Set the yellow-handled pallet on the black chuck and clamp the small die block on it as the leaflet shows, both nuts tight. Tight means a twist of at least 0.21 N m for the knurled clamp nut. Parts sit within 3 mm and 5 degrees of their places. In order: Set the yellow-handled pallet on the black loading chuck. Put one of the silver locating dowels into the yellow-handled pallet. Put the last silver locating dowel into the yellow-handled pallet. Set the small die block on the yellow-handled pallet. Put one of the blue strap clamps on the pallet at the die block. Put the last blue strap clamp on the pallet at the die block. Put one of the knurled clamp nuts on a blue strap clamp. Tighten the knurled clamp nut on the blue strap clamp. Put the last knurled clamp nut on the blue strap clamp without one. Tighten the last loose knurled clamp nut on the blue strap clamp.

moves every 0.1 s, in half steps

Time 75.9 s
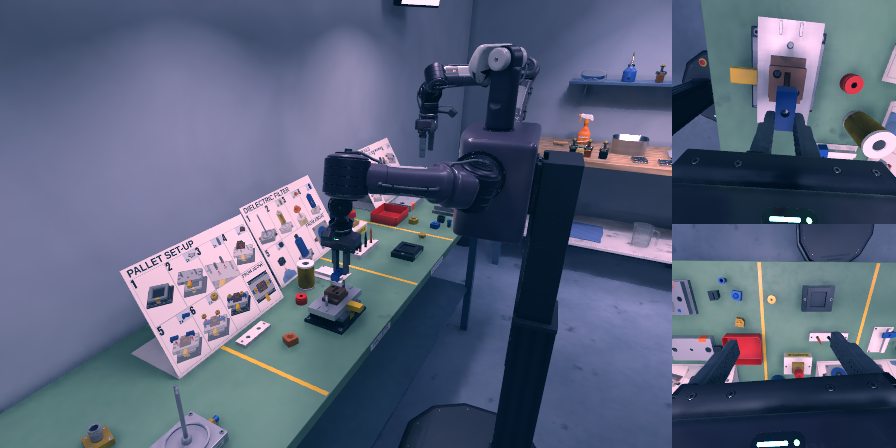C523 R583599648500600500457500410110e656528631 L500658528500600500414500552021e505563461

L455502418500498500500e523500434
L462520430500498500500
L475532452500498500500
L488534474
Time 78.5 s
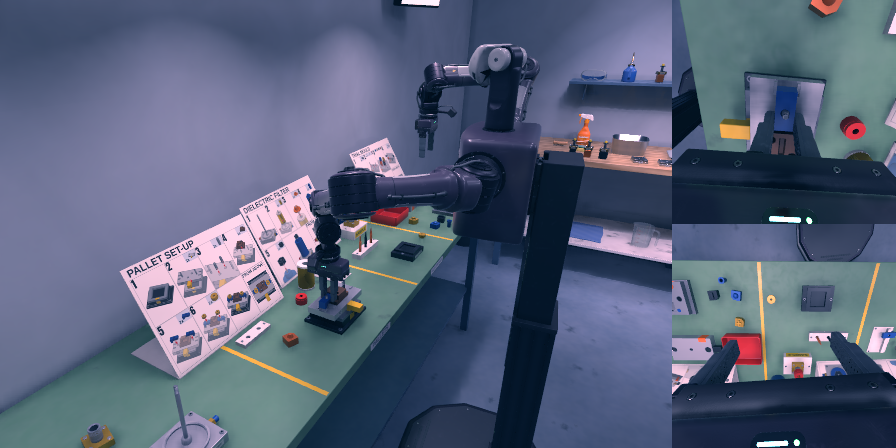C523 R583599648500600500457500410110e656528631 L492672515500600500414500551021e508569450

L500508498
L502506499
hold
hold
L502498499
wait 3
L500500498500500500515
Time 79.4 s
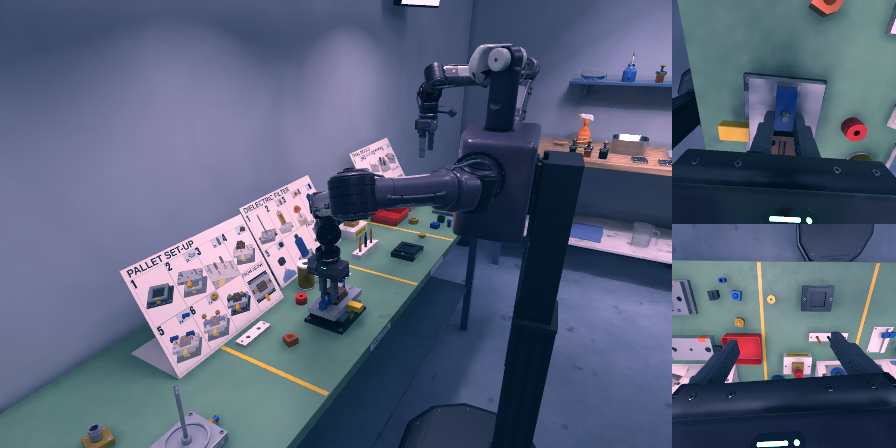C523 R583599648500600500457500410110e656528631 L492672515500600500414500551021e508570450

hold
hold
hold
hold
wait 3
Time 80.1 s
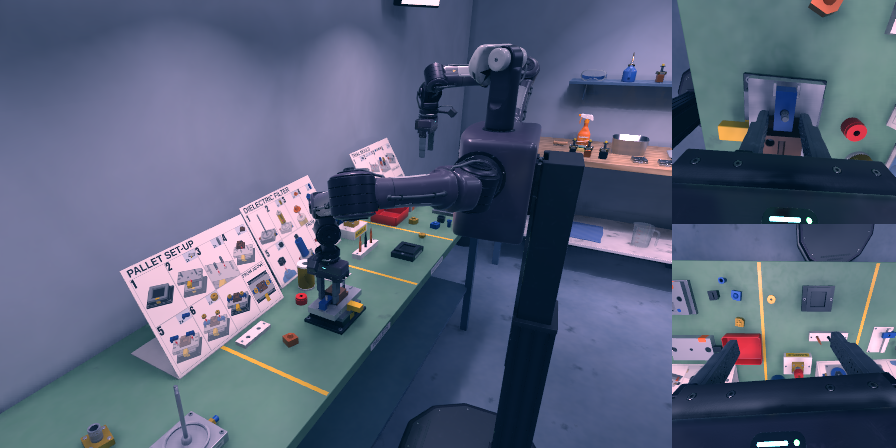C523 R583599648500600500457500410110e656528631 L492672515500600500414500551036e508570450

L502484499
L502468500
L504452516
L505444536
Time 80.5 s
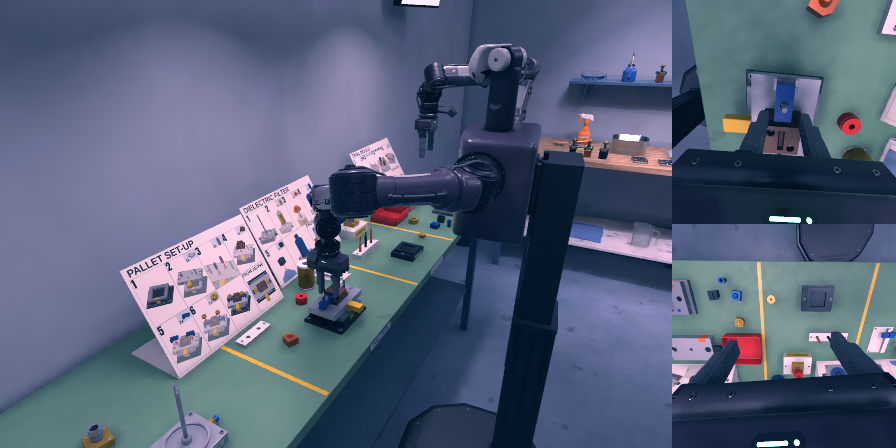C523 R582599648500600500457500410110e656528631 L492666516500600501414500551036e508568450

L507450570500498500500
L510462600500496500500e472480592
L511478616498496500500e474476617
L512490623500496500500e484476628
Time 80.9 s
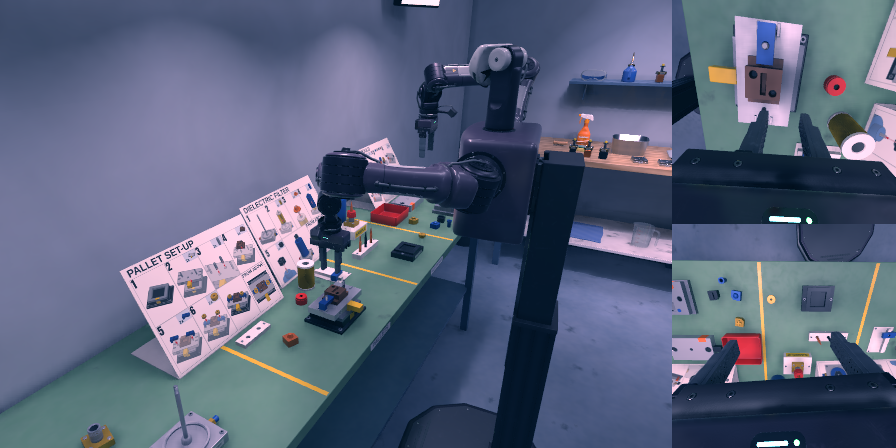C523 R582599648500600500457500410110e655528631 L494658536500600500413500549036e503563468

L513502625500496500500e492490626
L513512619502496500500e501510624
L511530610502496500500e509526618
L508548597
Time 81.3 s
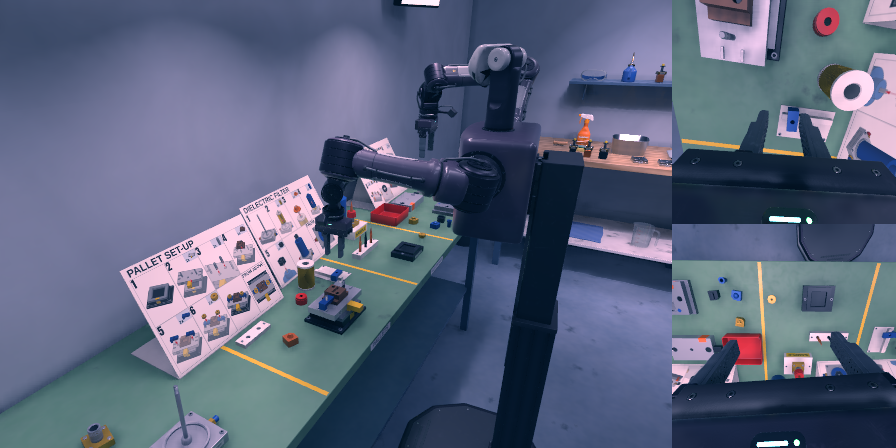C523 R583599648500600500457500410110e656528631 L496661564500600500411501546036e503564495

L507566570501498502500
L504576542
L501564519
L500542502
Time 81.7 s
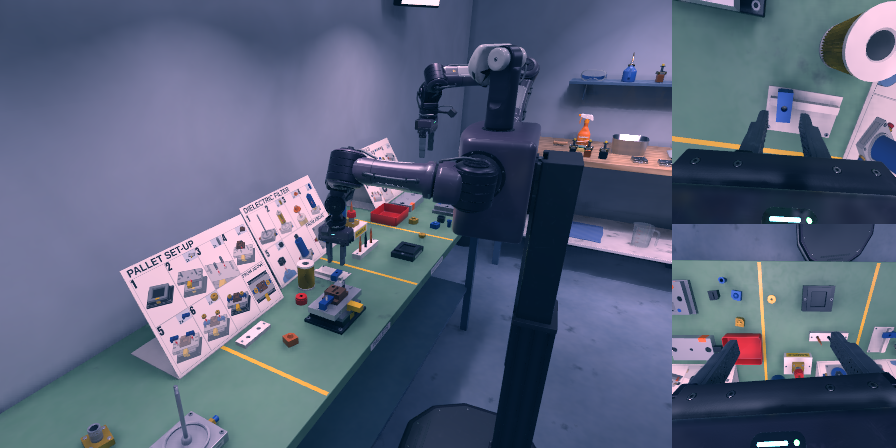C523 R583599648500600500457500410110e656528631 L497676576500600499411500545036e506574509

L499518496
hold
hold
hold
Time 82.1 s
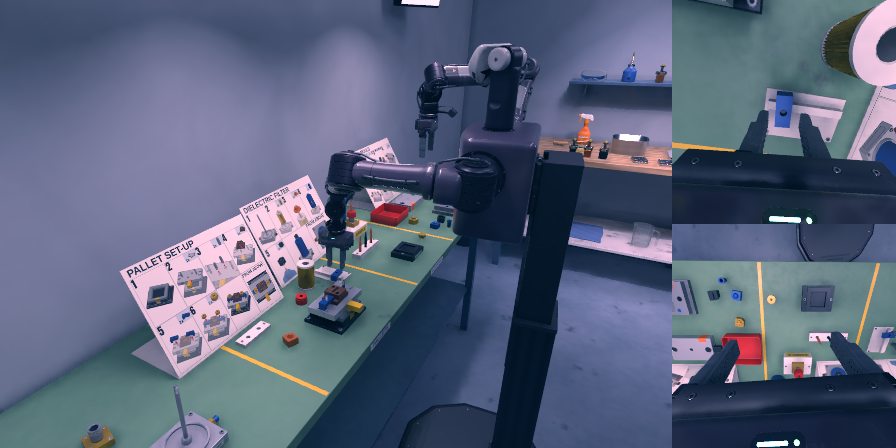C523 R583599648500600500457500410110e656528631 L497679576499600500411499545036e506575510

L501514496
L501528496500500498500
L501532496
L501528496
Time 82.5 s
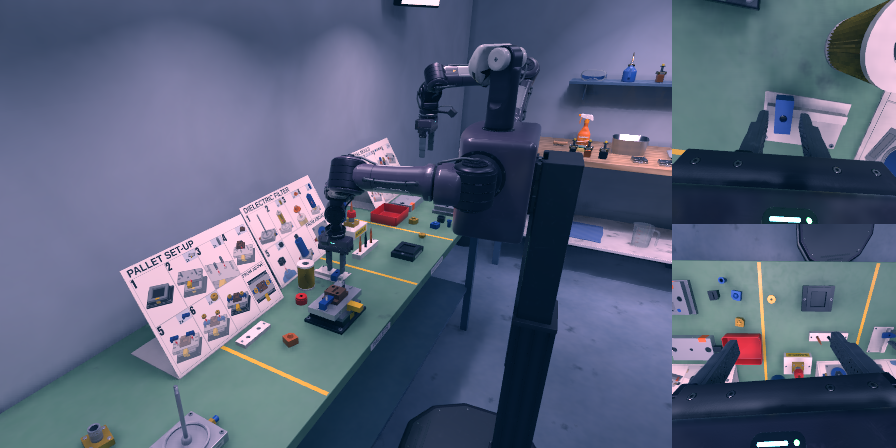C523 R583599648500600500457500410110e656528631 L497684576500600500411500545036e507579510

L501516496
L500504498
hold
L503498497500500500473
hold
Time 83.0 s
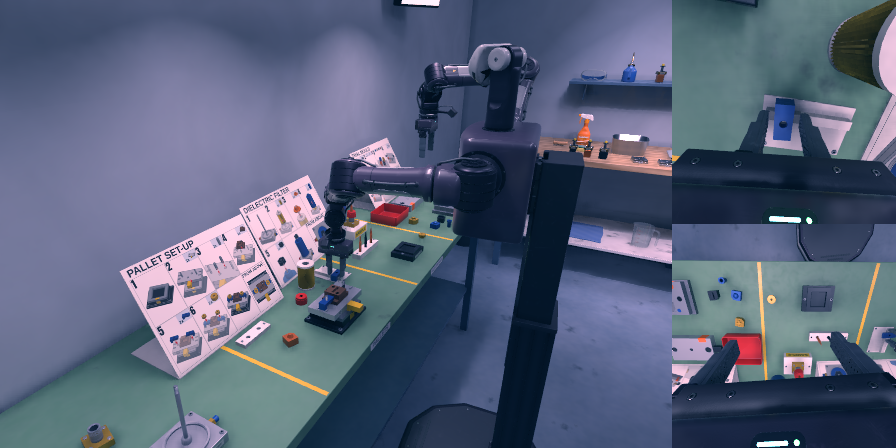C523 R583599648500600500457500410110e656528631 L497686575500600500411500545036e507580511

hold
hold
hold
hold
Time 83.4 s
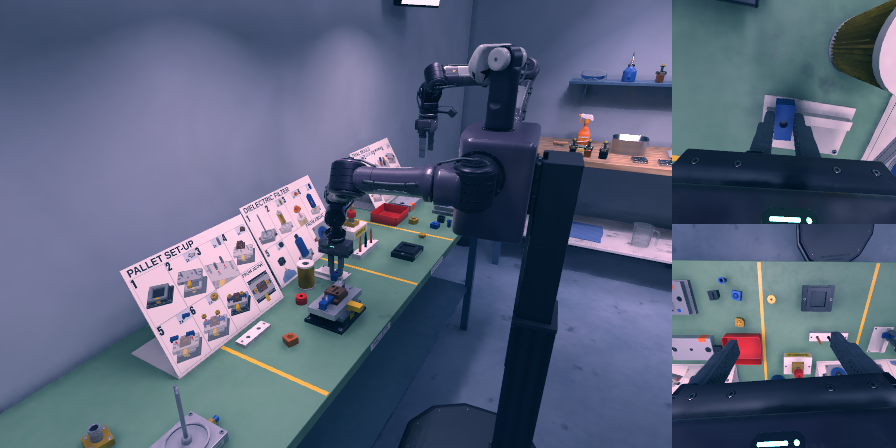C523 R583599648500600500457500410110e656528631 L497686575500600500411500545021e507580511

hold
hold
L500486498
L501468496
L501442494500508500500
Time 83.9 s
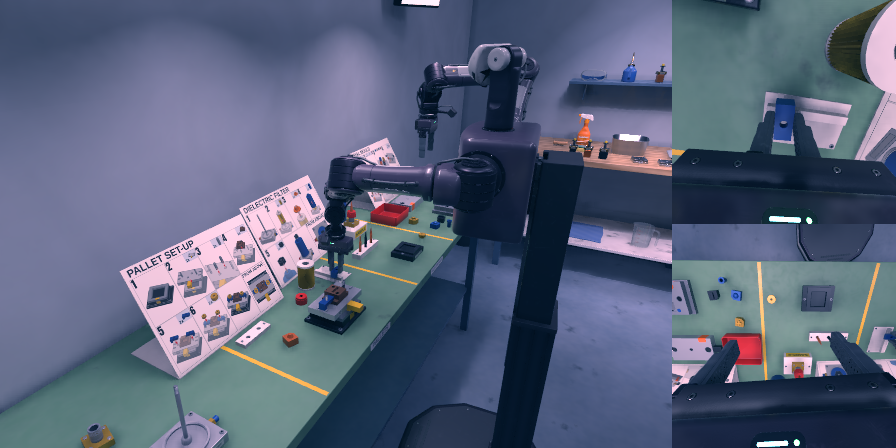C523 R583599648500600500457500410110e656528631 L497683575500600500411500545021e507578510

L503422488500518500500
L504420478500540500500
L506430470500560500500
L507450465500572500500
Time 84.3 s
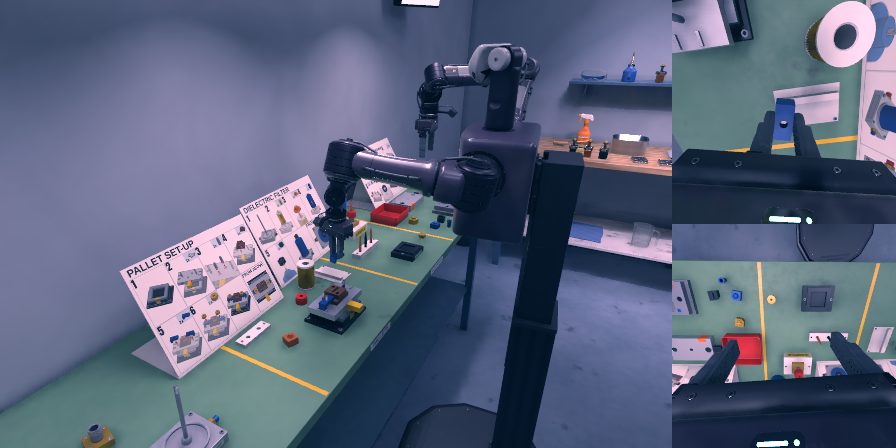C523 R583599648500600500457500410110e656528631 L498665571500600500433500575021e505567504

L506464460500578500500
L506474460500582500500e502460476
L508482463500582500500e505460481
L508488463500582500500
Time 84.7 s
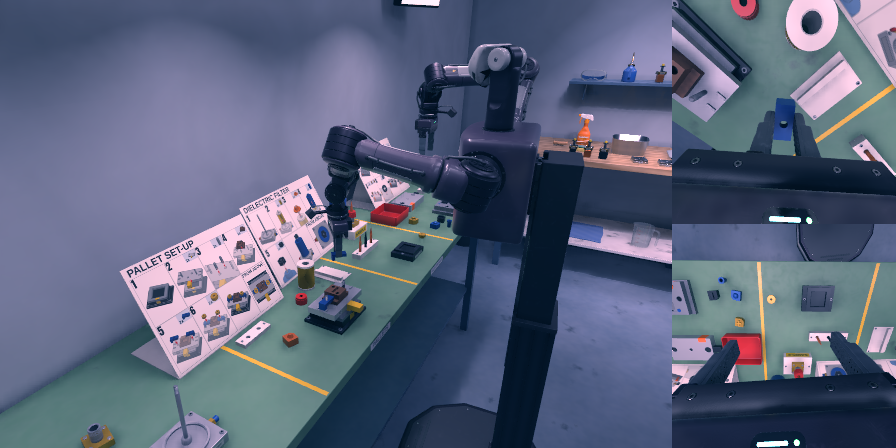C523 R583599648500600500457500410110e656528631 L499660563500600500490500600021e505557497

L508490461500582500500
L508494461500582500500
L506496460500582500500
L506498460500580500500e502486476
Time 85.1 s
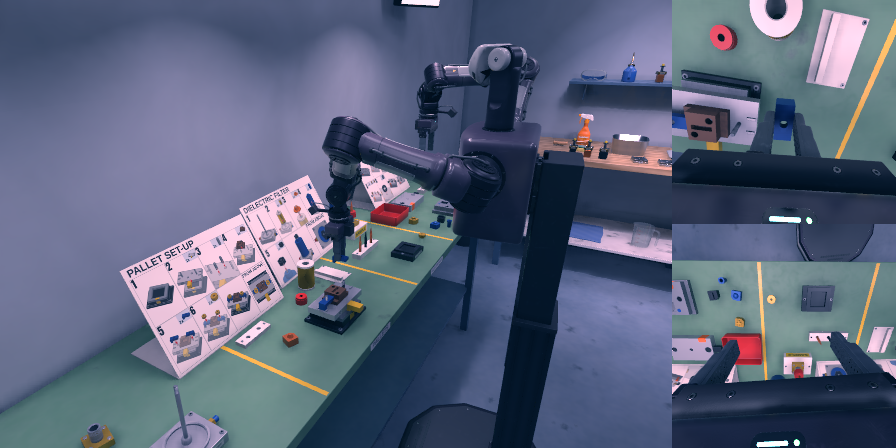C523 R583599648500600500457500410110e656528631 L500660554500600500551500586021e506552491

L508498461500580500500e501492473
L508500463500582500500e496502468
L506500460500582502500e495508470
L508502461500582500500e494512466
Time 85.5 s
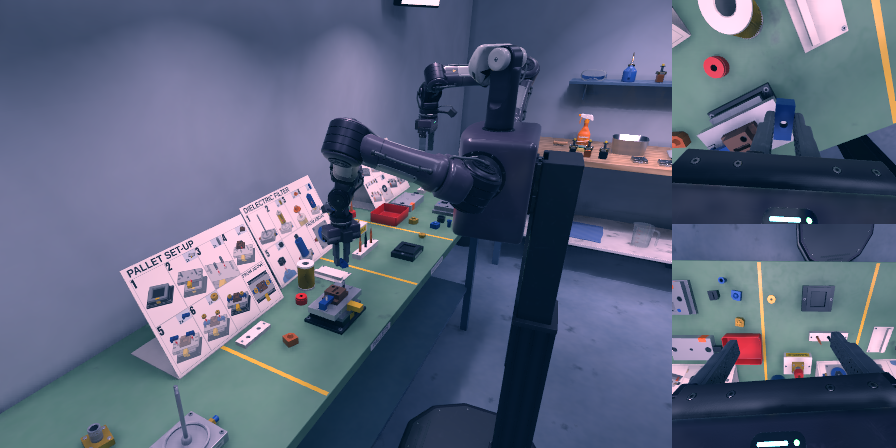C523 R583599648500600500457500410110e656528631 L502660546500600500592500539021e505551483

L508502461500582500500e499504471
L508504461500582500500e501498471
L506504462500580500500e500506469
L507508465500574500500e497518470
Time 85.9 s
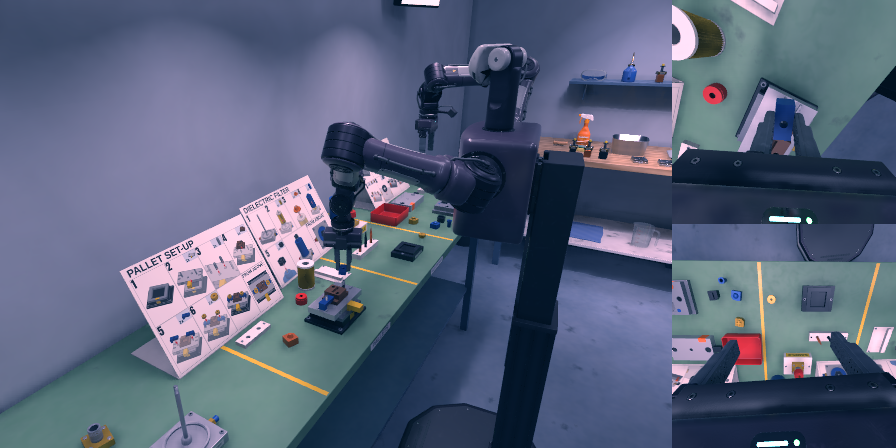C523 R583599648500600500457500410110e656528631 L503661538500600500598500478021e505552475

L506512469500566500500e497520472
L504514476500546500500e498514485
L502516486500526500500
L501508494500512500500
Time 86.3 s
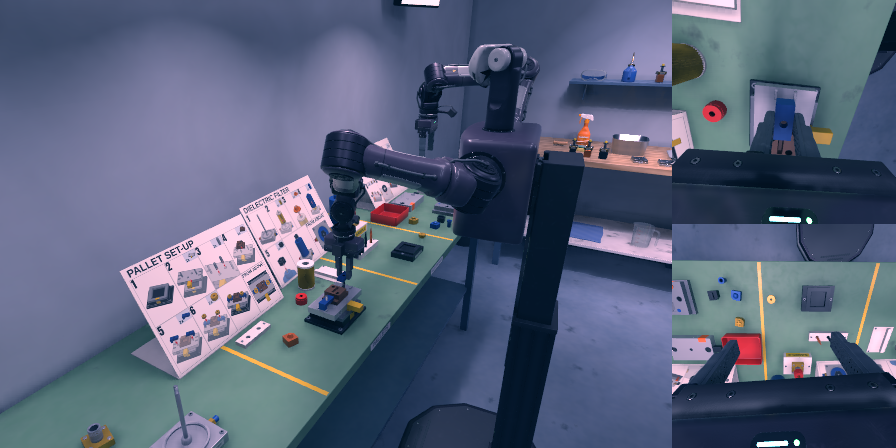C523 R583599648500600500457500410110e656528631 L504665534501600500586500450021e505555471

hold
L502498499
hold
hold
L501502496
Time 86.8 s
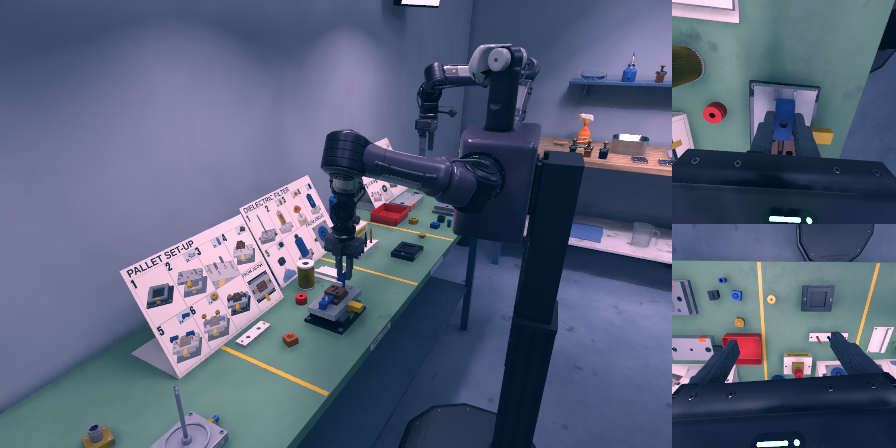C523 R583599648500600500457500410110e656528631 L504665534500600500586500449021e505555471

L501506494e496516493
L501508496501500502500e494524490
L501508496e495520495
L503508497500500500500
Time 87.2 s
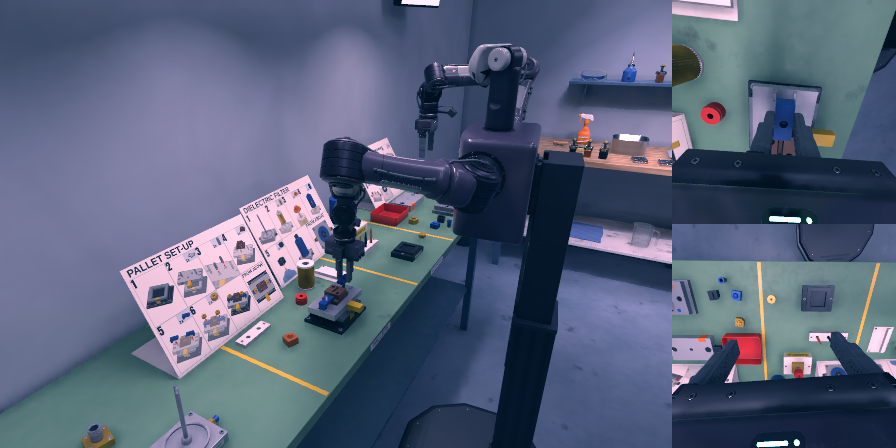C523 R583599648500600500457500410110e656528631 L504667534500600500586501449021e504559470

L502508499
L502510499
L500510498
L501508496
